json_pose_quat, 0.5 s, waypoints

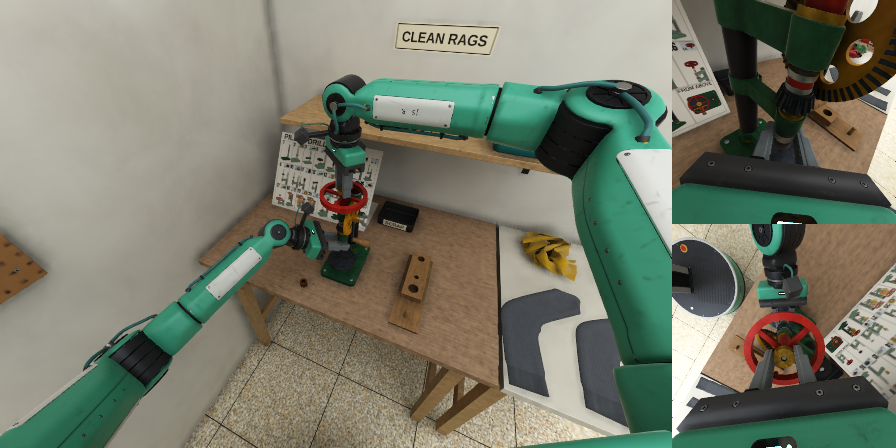R 664 -69 329, 1 1 -100, 95 32 1, 29. L 668 -73 134, 18 -89 -41, -98 -20 0, 27. Head -5 42. Camera 140 -7 693, 74 -6 -67, -9 -100 0
{"right": {"position": [0.664, -0.069, 0.329], "rotation": [0.002, 0.583, 0.812, 0.005], "gripper": 0.029}, "left": {"position": [0.668, -0.073, 0.134], "rotation": [0.341, 0.651, -0.532, 0.420], "gripper": 0.027}, "head": [-0.085, 0.734]}

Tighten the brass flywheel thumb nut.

{"right": {"position": [0.663, -0.070, 0.328], "rotation": [-0.003, 0.924, 0.383, 0.001], "gripper": 0.000}, "left": {"position": [0.669, -0.073, 0.133], "rotation": [0.346, 0.656, -0.527, 0.416], "gripper": 0.000}}
